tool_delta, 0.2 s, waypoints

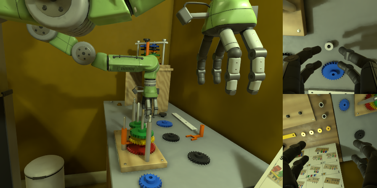R 160 30 319, 9 100 0, -4 0 100, 100, tips 18 -58 146, 18 58 146, -18 58 146, -18 -58 146. L 53 264 812, 3 100 1, -26 0 97, 36, tips 18 26 147, 18 -26 147, -18 -26 146, -18 26 146. Base. Camera 335, 1 20 98, 100 -5 0

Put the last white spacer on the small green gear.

R500500500500500499499t500500500i500500501m500500501r500500501 L491498539t500500500i500500500m500500500r500498500
